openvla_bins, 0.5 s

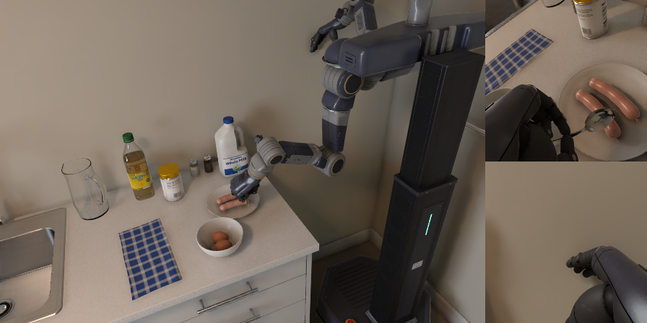R 331 -439 1436, 2 83 55, -75 -35 56, 96, tips 15 -12 123, 21 106 124, 4 106 125, -13 107 122, -28 104 102. L 12 119 1232, 20 65 74, 97 -23 -5, 0, tips 18 -36 107, 19 -51 107, 7 -45 63, -10 -42 56, -22 -41 51. Camera 877, -8 -83 -55

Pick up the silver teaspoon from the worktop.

128 128 128 128 128 128 255 128 128 128 128 128 128 128 128 128 128 128 128 128 128 128 183 134 149 142 151 135 1 128 128 128 128 128 128 128 128 128 128 128 128 128 128 128
